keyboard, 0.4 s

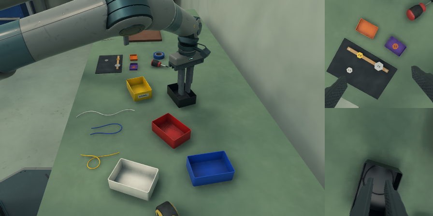R 92 533 789, 0 100 0, -85 0 -53, 22. L -214 436 1090, 0 100 0, 71 0 -70, 128. Camera 587, 0 62 78, 100 -1 0

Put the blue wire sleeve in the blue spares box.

R> a61 r23 s43 q13
